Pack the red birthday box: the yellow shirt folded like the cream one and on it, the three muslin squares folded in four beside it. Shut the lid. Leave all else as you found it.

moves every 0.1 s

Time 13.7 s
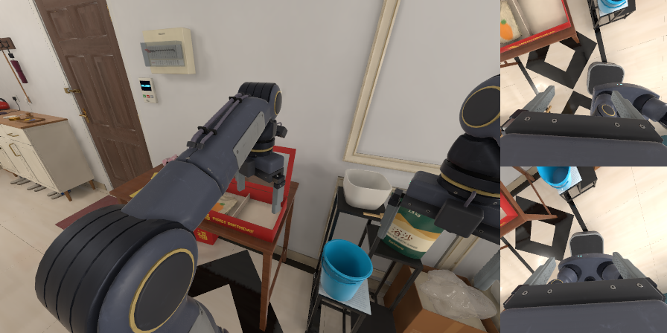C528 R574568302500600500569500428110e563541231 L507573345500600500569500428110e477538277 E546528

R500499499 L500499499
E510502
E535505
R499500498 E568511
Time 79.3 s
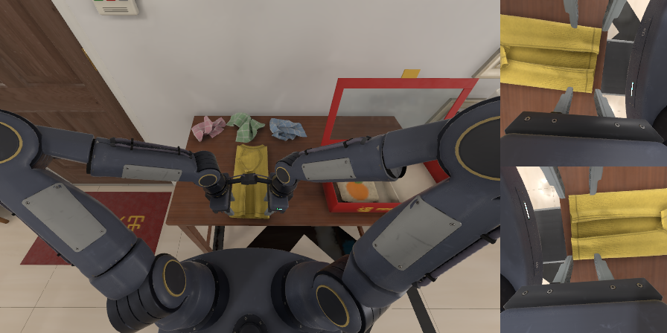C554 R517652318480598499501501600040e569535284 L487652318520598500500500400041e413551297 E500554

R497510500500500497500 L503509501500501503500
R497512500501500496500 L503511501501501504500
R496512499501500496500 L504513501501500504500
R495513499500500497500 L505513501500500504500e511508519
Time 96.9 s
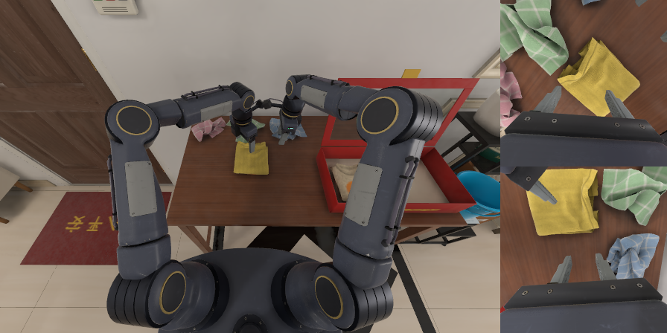C554 R533639386488599504500496600046e565553313 L497645384504600507560503420085e440569326 E500554

R521496485498500500500e508493490 L505499481497482500500
R519497486498500500500 L504500482497482500500
R518497487498500500500 L504499483498481501500
R516498488 L505499485498482501500
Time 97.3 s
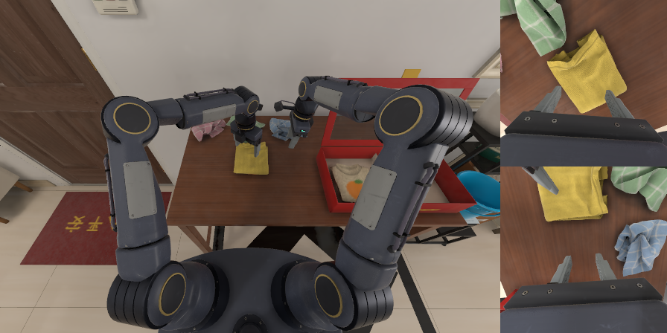C554 R543637380488599501500499600046e569549309 L500645375501600503582501443085e442565324 E500554

R513498489499500500500 L504499488497483501500
R510499490 L502500490498486500500
R508499492499500499500 L502501491499489500500
R507499492 L502502492500491500500
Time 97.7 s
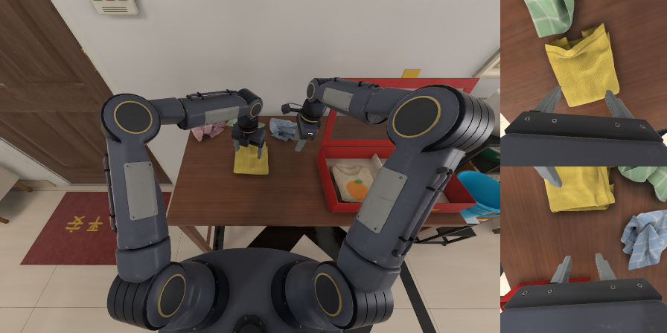C554 R548637376488599500500500600046e572548306 L501645371500600500593500462085e444563323 E500554

R506499493500500500500 L502503493500492500500
R506499494 L501504493500492500500
R505499494 L501505493500492500500
R505499494 L501506494500493499500
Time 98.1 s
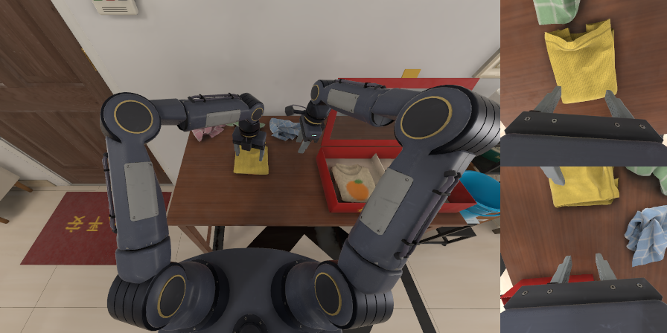C554 R551637373488599500500500600046e573547303 L502647368500600500597500474085e444562322 E500554

R505499494 L501506495500494500500
R504499495 L500506496500494500500
R503499496 L501505496500494500500
R502499496 L500505496500494500500
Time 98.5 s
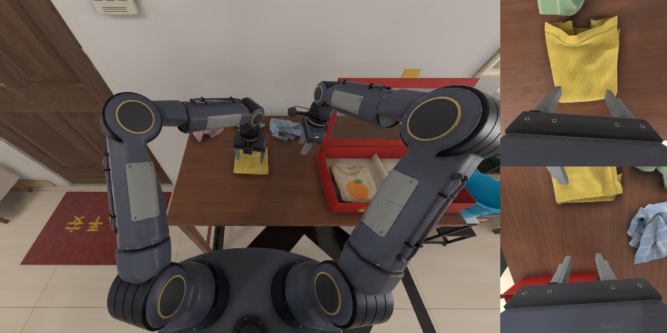C554 R553637372488599500500500600046e575546302 L502650367500600500599500483085e445562322 E500554

R502499496 L501505496500495500500
R502499496 L501505497500496500500
R502499497 L500505497500496500500
R501499497 L500504497500496500500
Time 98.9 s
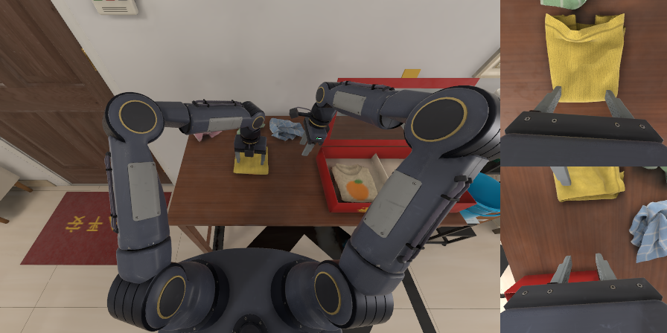C554 R554637370488599500500500600046e575545301 L503652366500600500599500490085e446562322 E500554

R501499497 L500503498500496500500
R501499497 L500504498500496499500
L500503498501496499500e498503503
R500500498 L500502498
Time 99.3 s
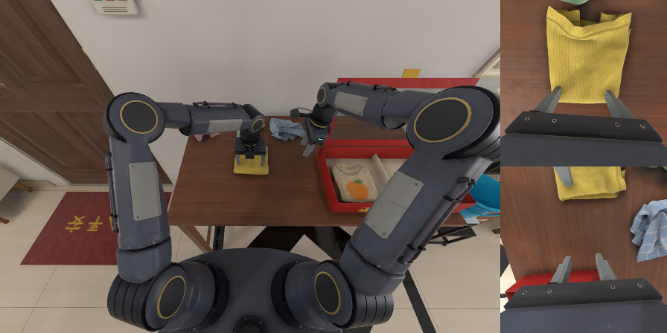C554 R554637370488599500500500600046e575545300 L503654365500600500600500496085e446562323 E500554

hold
hold
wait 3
R499498499
hold
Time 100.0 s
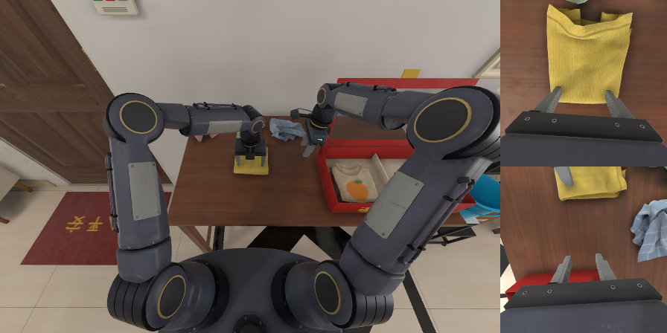C554 R554637370488599500500500600046e576545300 L503655365500600501600500496085e445562323 E500554

hold
hold
L499500500
L499502499
L499504499
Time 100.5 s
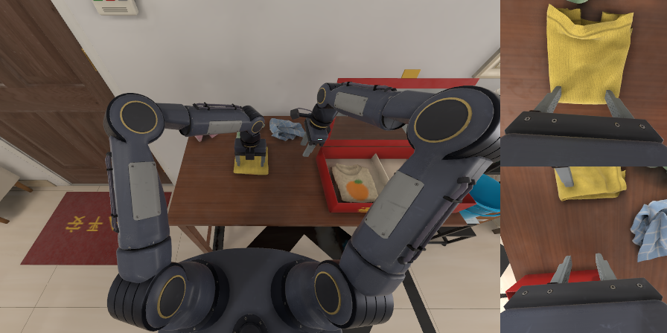C554 R554637370488599500500500600046e575545300 L503655365500600501600500496085e445563323 E500554

L500505499
L500505499499500500500
L500504499
L499504500
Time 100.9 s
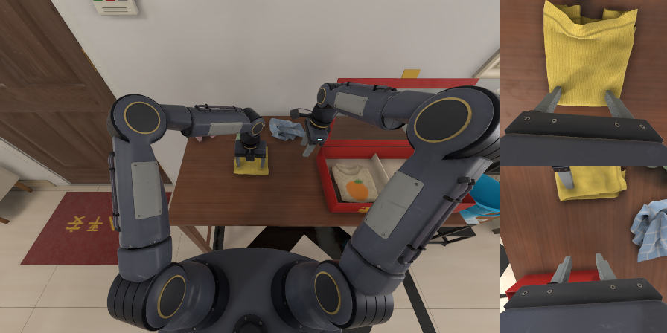C554 R554637370488599500500500600046e575545300 L503658365500600500600500496085e446564324 E500554

L499505499
L500505499
L500505499
L499505499
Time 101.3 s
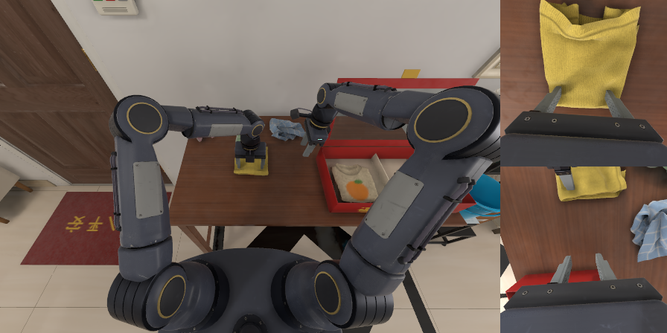C554 R554637370488599500500500600046e575545300 L503660365500600500600500496085e446565325 E500554

L500498499
L500497499
hold
hold
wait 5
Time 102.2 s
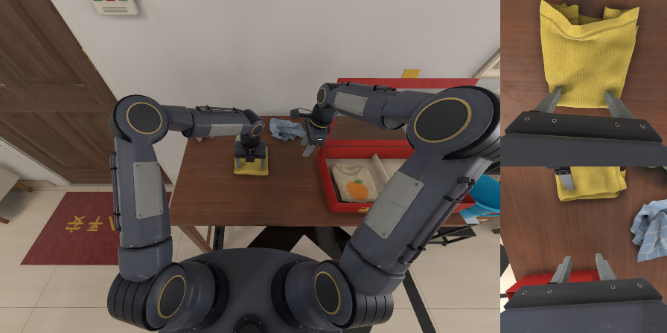C554 R554637370488599500500500600046e575545300 L503659365500600500600500496085e446565324 E500554

L499500499500500501500
L499501499
hold
L500501499500500501500
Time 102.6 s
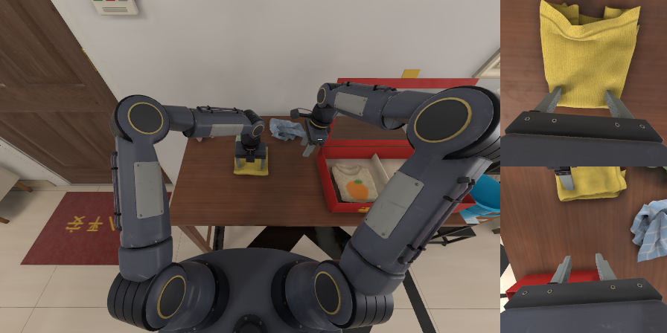C554 R554637370488599500500500600046e575545300 L503659365499600500600501496085e447565324 E500554

hold
L499500499501501501500
L499500499
L499501499500501501500
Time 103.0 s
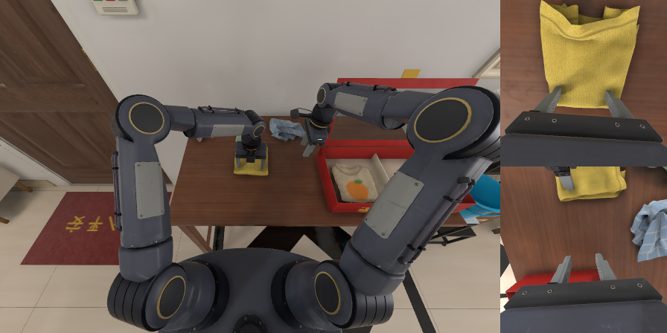C554 R554637370488599500500500600046e575545300 L503659365498600500600502496085e447564324 E500554

L499501498500503501500
L499501497500507500500
L498500494500509500500
L497500492500509500500
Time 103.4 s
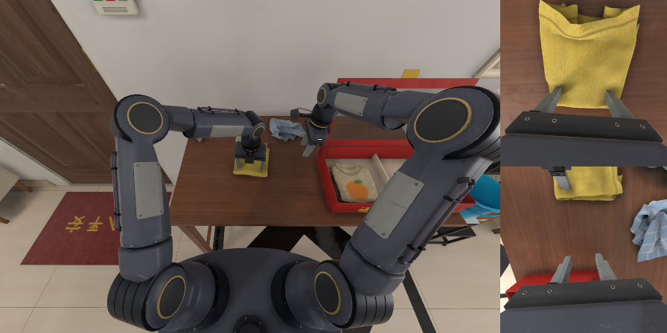C554 R554637370488599500500500600046e575545300 L502659364498600500599502486085e447564324 E500554

L496501491500510500500
L495501490500511500500
L495500490500511500500
L496500491500511501500
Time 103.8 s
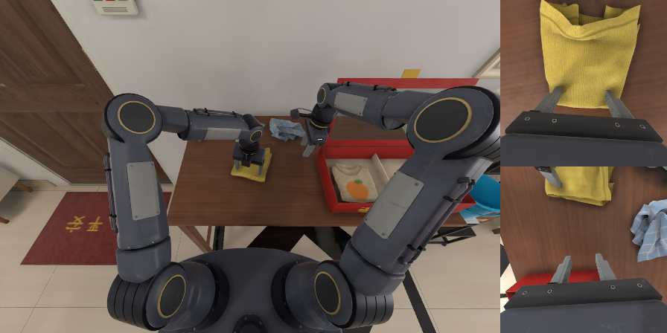C554 R554637370488599500500500600046e576545300 L501659360498600501596502471085e444563323 E500554

L496501492500512501500
L496501492500513500500
L496501492499513500500
L496500493499514500500
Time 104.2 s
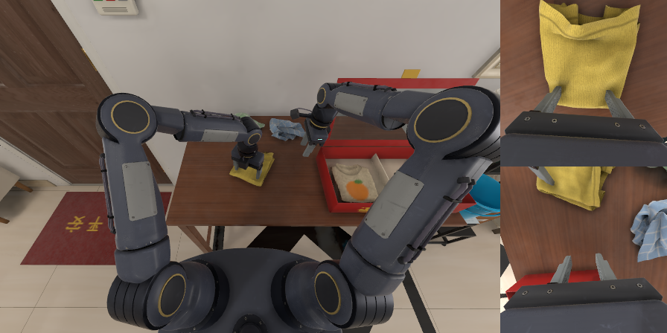C554 R554637370488599500500500600046e576545300 L500660358498600501589502454085e442562322 E500554

L496501493500515500500
L495501493500515500500
L495500494500515501500
L496501494500516501500
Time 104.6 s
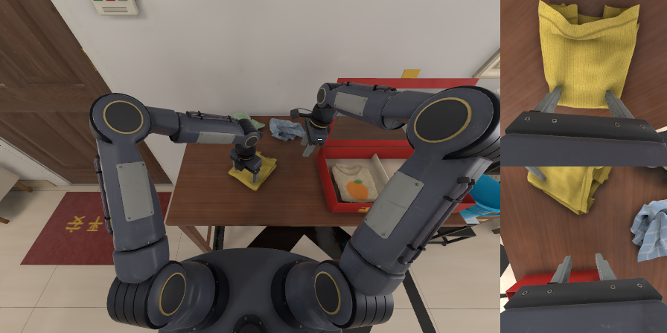C554 R554637370488599500500500600046e576545300 L498659355498600501577502436085e440562322 E500554

L496501494500517500500
L496501495500517500500
L496501496500517500500
L496500496500518500500
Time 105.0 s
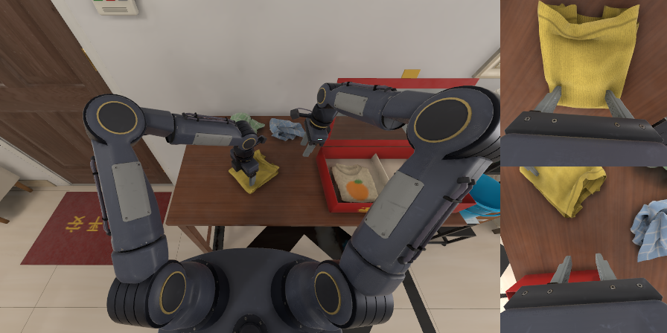C554 R554637370488599500500500600046e575545300 L497660354499600502559502419085e437562321 E500554

L497501497500519501500
L497501498500519501500
L497501498500519500500
L497501498500519500500
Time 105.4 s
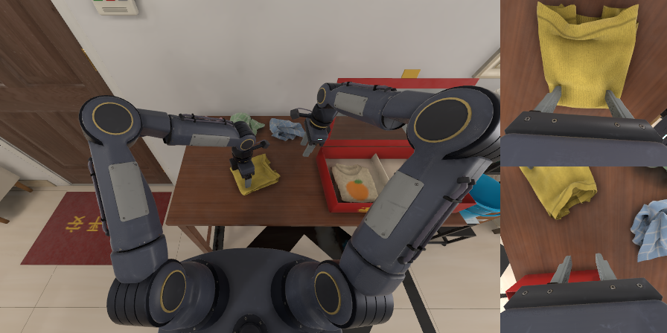C554 R554637370488599500500500600046e576545300 L496660353499600502534502406085e435563321 E500554

L499501499500519500500
L499501500500519500500
L499500501501519500500
L500501501501519500500
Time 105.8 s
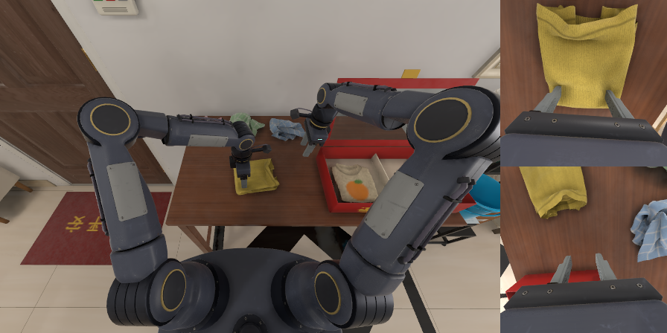C554 R554637370488599500500500600046e576545300 L496660354500600502507502400085e433565322 E500554

L500501501500520500500
L500500502500520500500
L501501502500519500500
L502501502501519501500
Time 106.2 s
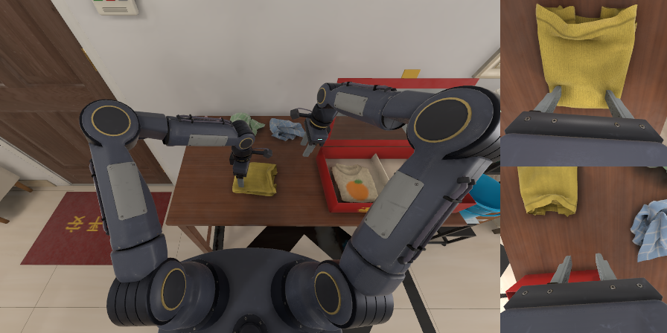C554 R554637370488599500500500600046e576545300 L496660354500600501479501402085e432567323 E500554

L503501503501519500500
L503500503500519500500
L502501503500518500500
L503501503501518500500
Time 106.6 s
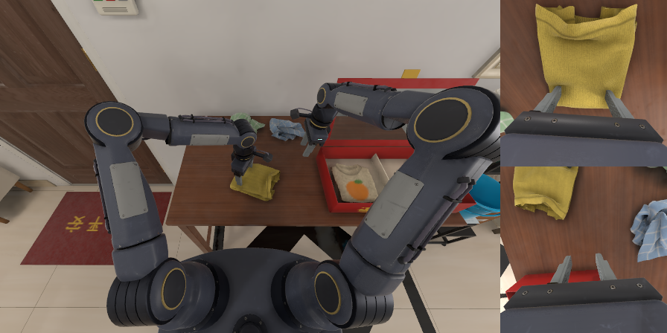C554 R554637370488599500500500600046e576545300 L498660356500600501454501411085e432569325 E500554

L504501503501518500500
L504500503500517500500
L504500503500517500500
L504501503501516500500
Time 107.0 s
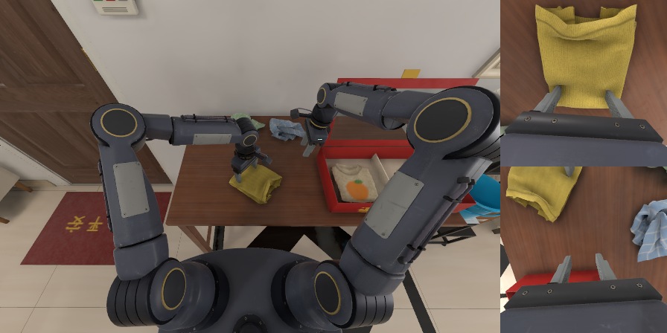C554 R554637370488599500500500600046e576545300 L499660357500600501436501424085e433571326 E500554

L504501502501515499500
L505501502500515499500
L505501503500515500500
L505500502501514500500
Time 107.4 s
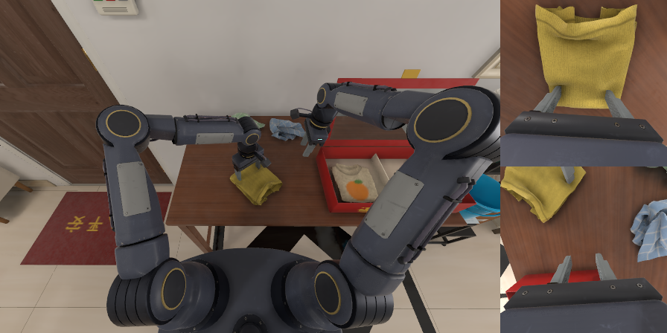C554 R554637370488599500500500600046e576545300 L501660358501600501419501441085e434573328 E500554

L504500501501514500500
L504501501500513500500
L504501502500512499500
L505500502500512499500
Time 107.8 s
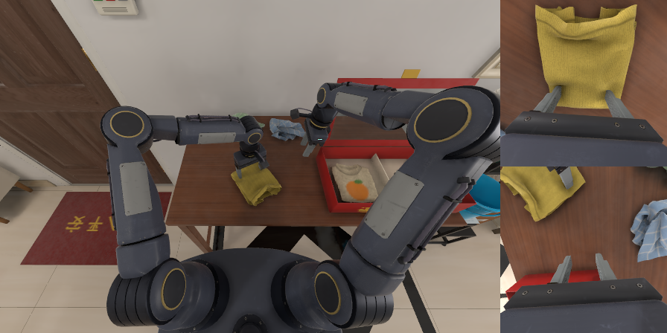C554 R554637370488599500500500600046e576545300 L503660359501600501411501455085e434575329 E500554

L504501501500511500500
L504501500501511500500
L504500501501511500500
L504501501500510499500
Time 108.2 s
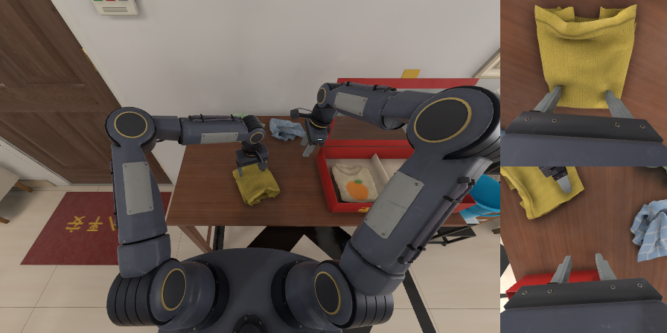C554 R554637370488599500500500600046e576545300 L505660360501600500404501472085e436576330 E500554

L504501500500509499500
L503500500501508500500
L504501500501509500500
L504501500500508499500
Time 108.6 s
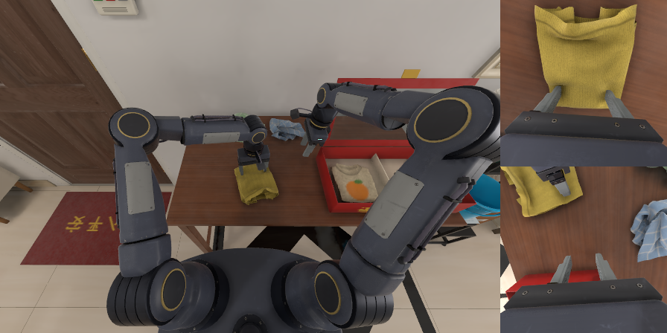C554 R554637370488599500500500600046e576545300 L506660360501600501402501482085e437577330 E500554

L503500499500508499500
L503501499500507500500
L503501499500507500500
L503500500500507500500
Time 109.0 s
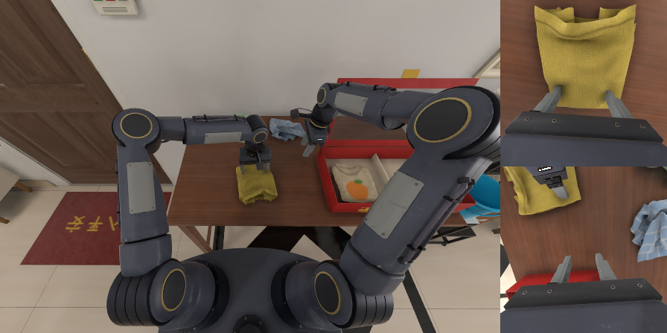C554 R554637370488599500500500600046e576545300 L507660360501600500400501492085e437578331 E500554

L503500500500507499500
L503501500500506499500
L501501500501504499500
hold
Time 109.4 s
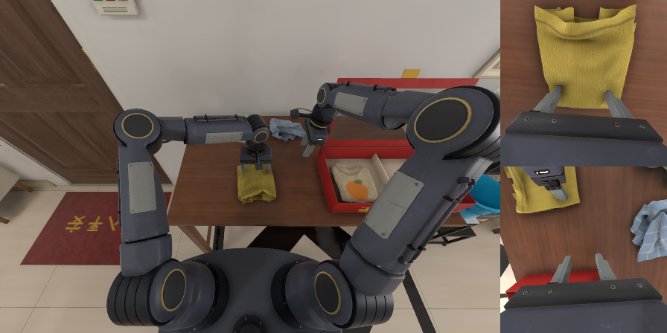C554 R554637370488599500500500600046e576545300 L508660360502600500400502500085e438579331 E500554

hold
L500501499500500500500
hold
hold
R500499499500500500494 L500500500500500500491
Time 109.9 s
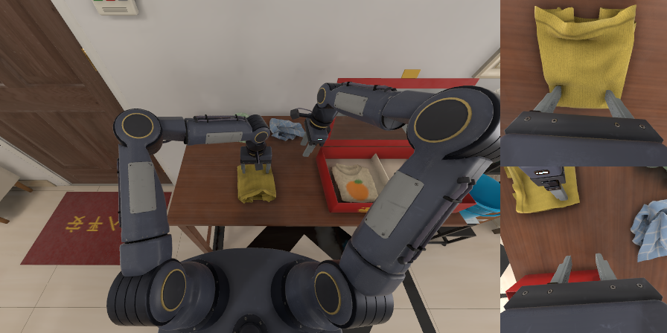C554 R554637370488599500500500600046e576545300 L508660360501600500400501500085e438579331 E500554

L500498499
L500496499500499500500
L500494499
L499493499500498500500
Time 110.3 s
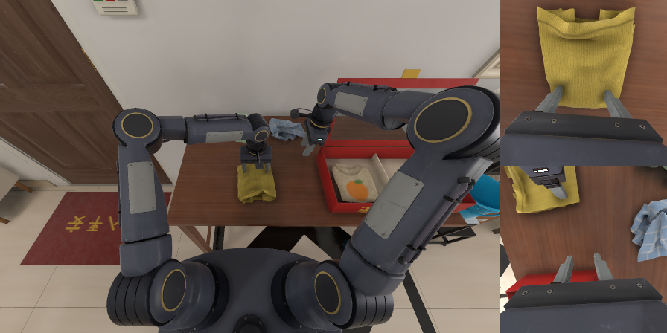C554 R554637370488599500500500600040e576545300 L508658360501600500400501499076e438578331 E500554

R499500499 L499492499500498500491
L500491500500498500500
L500491500500498500491
R499499499 L499491499500497500500
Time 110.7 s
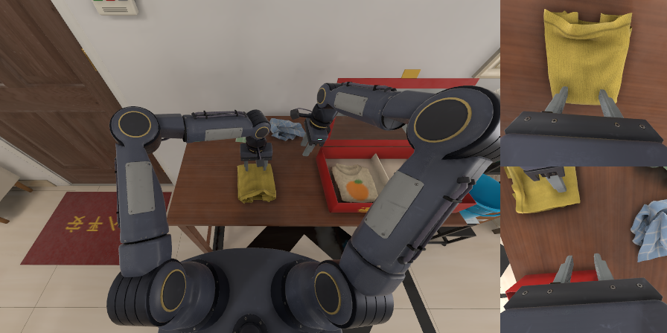C554 R554637370488599500500500600040e575545300 L508655360501600500400501496058e438576330 E500554

L499491499500497500491
R498499499 L499491499500497500500
L499491499500497500491
R498500499 L499492499500497501500
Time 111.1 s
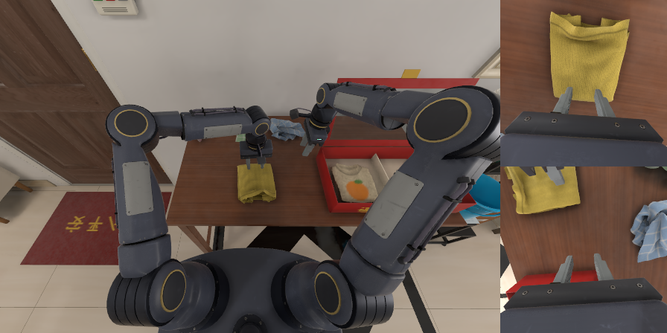C554 R554637370488599500500500600040e575545300 L508651360501600500400501491040e438574329 E500554

L499493500500497501500
R498500499 L498494500500495500500
R497500499 L497495499500491499500
R496501499499500500500 L496496499500487499500
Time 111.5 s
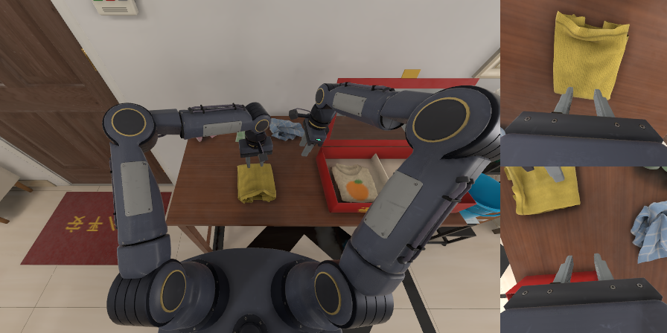C554 R553637370488599500500500600040e575545300 L507649360501600499401501483040e438572328 E500554

R495501498 L494497500500485499500
R494501497498500500500 L491497501499483498500
R492501496 L488496501499482498500e489498496
R490501496498500500500 L487496501499482498500e488498496
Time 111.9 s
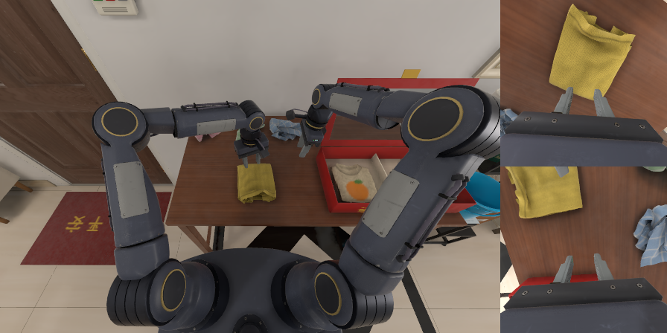C554 R550638369488599497500503600040e574545302 L504648361503600499409502459040e434570326 E500554

R488502496498500500500 L487497501499482498500e489497495
R487503496498500500500 L486498501499482498500
R486503495498500500500 L486498501499482499500
R486503495498500500500 L487498502500481499500
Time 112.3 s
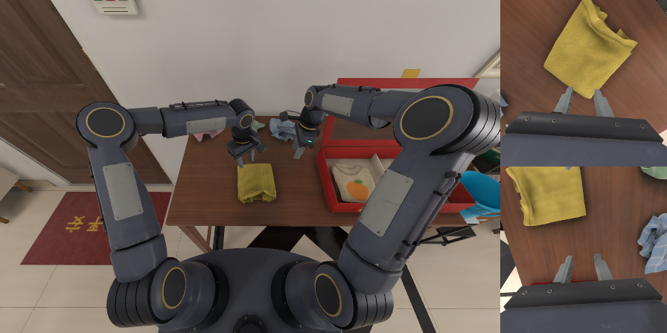C554 R545640367488599494500506600040e572546303 L498647361506600499423504436040e430568323 E500554

R486503495498500500500 L490498502500481498500
R486503496498500500500 L491499501499482498500
R486504497 L494499500497484499500
R487504497498500500500 L496500500496485500500
